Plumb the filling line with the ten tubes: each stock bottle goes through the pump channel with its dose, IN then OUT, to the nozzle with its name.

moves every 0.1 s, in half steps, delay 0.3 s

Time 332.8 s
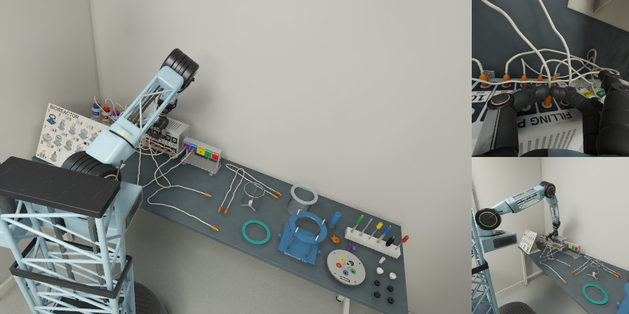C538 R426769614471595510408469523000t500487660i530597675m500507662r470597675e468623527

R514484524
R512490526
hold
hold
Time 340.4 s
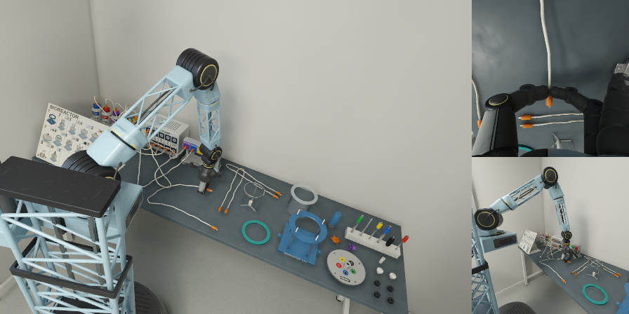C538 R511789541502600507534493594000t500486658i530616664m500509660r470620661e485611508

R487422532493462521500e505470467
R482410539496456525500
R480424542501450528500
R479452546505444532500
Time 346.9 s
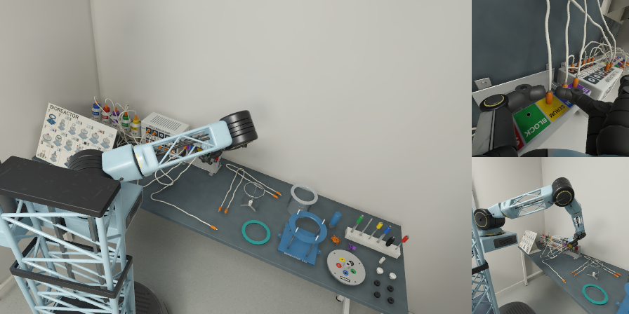C538 R495772588444576534428435526015t500480657i530625657m500518660r470620661e527646476

R523464478r500504496
R529450467492508501500r500503497
R532450460482520503500
R527468457470536503500
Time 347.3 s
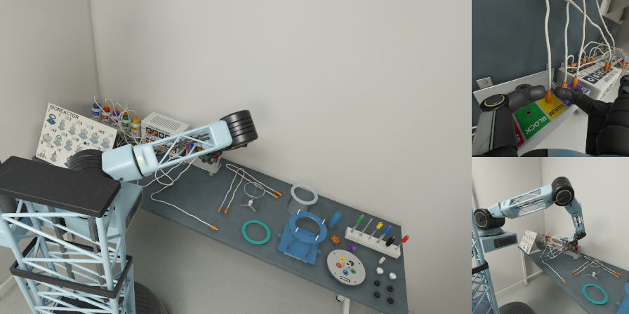C538 R496771586444576533428435526014t500480657i530625657m500518660r470621660e528645475

R525490455462548504500
R524500458460554504500r500503497e451422524
R524500458460558502500e446426531
R524496458462558500500
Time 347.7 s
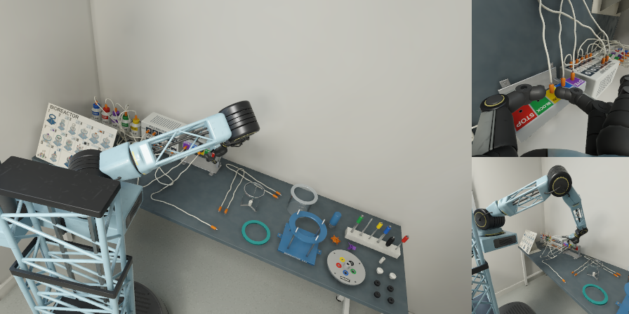C538 R502762578448579532434439544014t500480657i530625657m500517660r470621661e525632470

R523494456464560500500r500503497
R525492457465560500500
R524492458467560499500r500503497
R524498458469562499500r500503497
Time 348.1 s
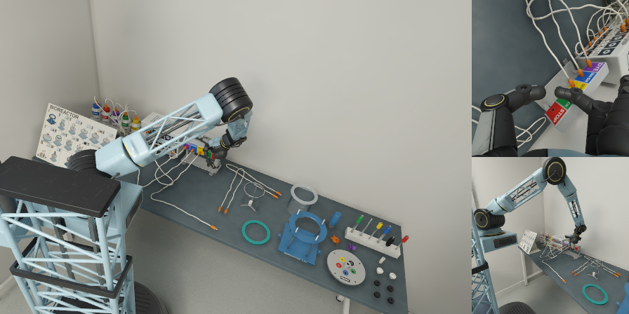C538 R507762569459586529464455582014t500480657i530625657m500517660r470619662e515617475

R523502456473564498500r500503497
R524506458475564496500r500503497
R524508458477564496500r500504496
R522510458479566495500
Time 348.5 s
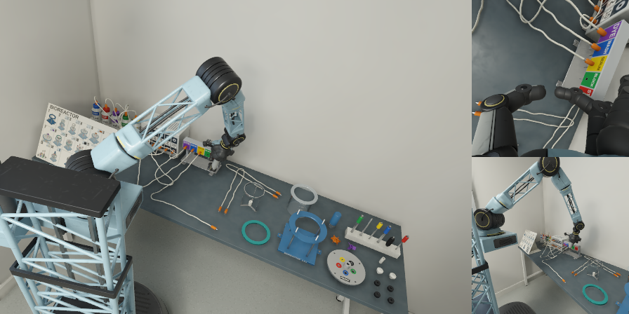C538 R513761560471592524507476597014t500480657i530625657m500517660r470617663e503605480

R524508458481566495500r500506495
R523502456483566495500
R524498458485568492500
R522500458487568492500r500505496
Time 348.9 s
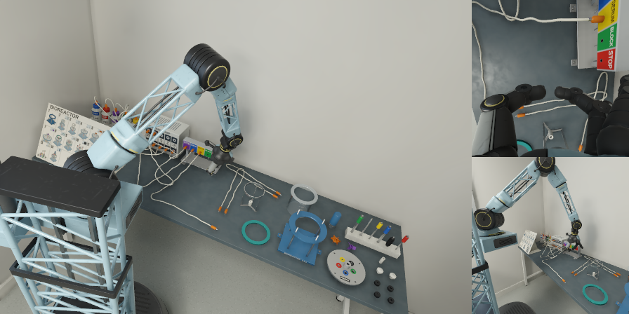C538 R519762550484596520552491585014t500480657i530625657m500517660r470615665e492598486

R524500458490568491500r500505496
R524504458492568491500r500505496
R523508456494568489500r500505496
R522514458496568488500
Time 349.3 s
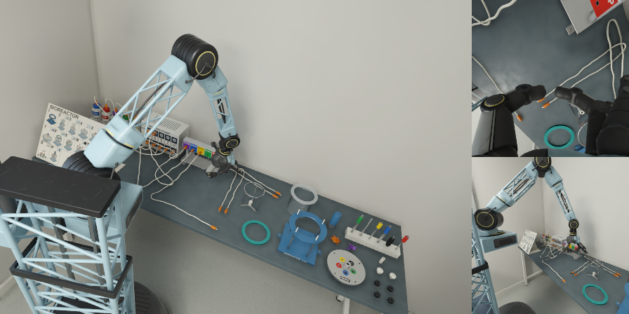C538 R524762541497599515587495549014t500480657i530625657m500517660r470618663e482594493

R522522458498568488500
R524534458502566488500
R522546460504562487500r500502498
R519556467502552489500
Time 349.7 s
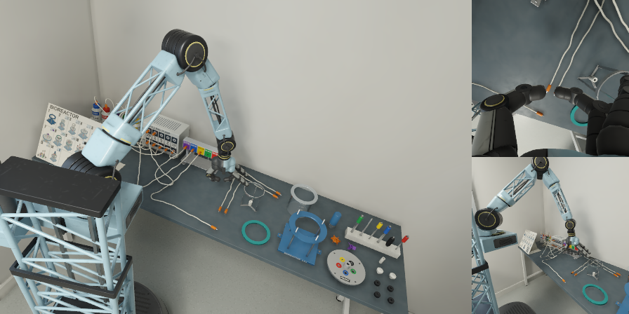C538 R529763531510599511600490499014t500480657i530625657m500517660r470623658e473594500

R512560476503538491500
R506556487503522493500
R503542491501512496500r500503497
R501522496
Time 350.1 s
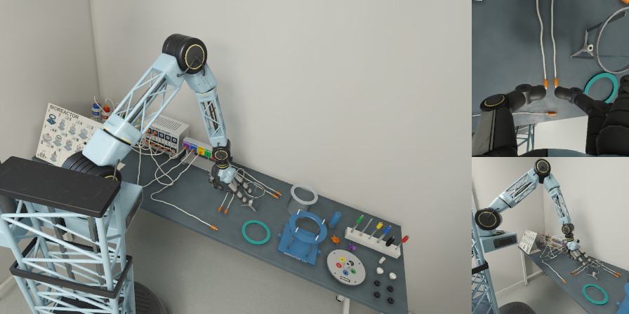C538 R535772523521598506588483455014t500480657i530625657m500517660r470623659e474600506

hold
hold
hold
R498516500
